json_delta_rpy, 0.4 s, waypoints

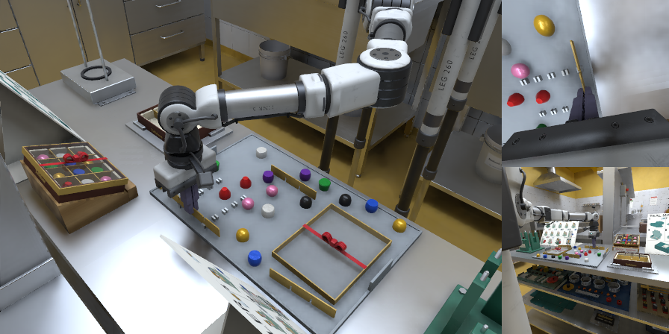R 860 -62 38, 0 0 -100, 100 -7 0, 1. Camera 1209 397 604, -59 -50 -63, -66 75 1

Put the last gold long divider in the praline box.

{"arm": {"position": {"x": -23.2, "y": -28.0, "z": 57.5}, "rotation": {"roll": 0.6, "pitch": 0.0, "yaw": 0.1}, "grip": 0.00}}
